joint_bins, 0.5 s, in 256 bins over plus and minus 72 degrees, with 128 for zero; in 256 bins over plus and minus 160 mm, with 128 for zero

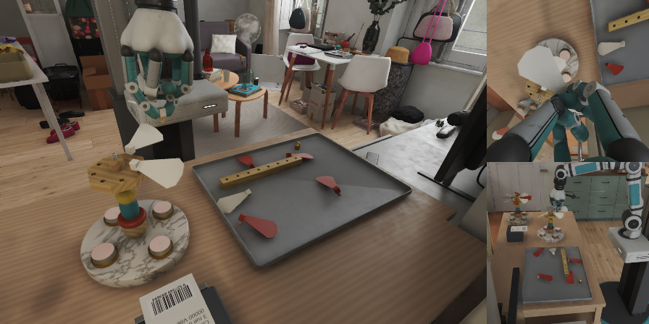R joints 14 4 101 -6 68 -25, 535 -141 255, 8 -12 -99, 97 24 5, 25, tips 0 29 98, 12 -4 146, 5 -15 115, -4 -17 114, -12 -3 146. Torso joints 580. Base. Camera 959 -258 431, -68 47 -56, 55 83 3

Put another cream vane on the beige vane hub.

148 139 119 131 125 73 50 128 128 128 128 128 128 128 128 128 128 128 128 128 128 128 128 128 128 128
